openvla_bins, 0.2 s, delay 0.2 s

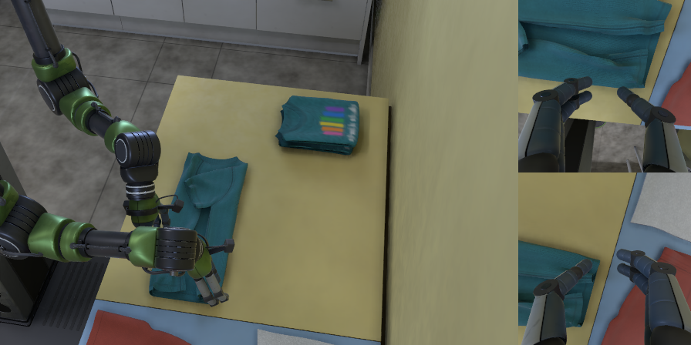R -90 248 1289, 34 68 65, 20 62 -76, 35, tips 0 -27 146, 12 25 147, -12 26 147. L -228 150 1356, 14 65 75, -10 76 -64, 35, tips 0 27 146, 12 -26 147, -12 -25 147. Base. Camera 1994, 0 -63 -77

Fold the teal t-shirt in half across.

125 129 132 138 128 154 71 128 128 128 128 128 128 128 128 128 128 132 127 128 129 130 71 128 128 128 128 128 128 128 128 128 128 128 128
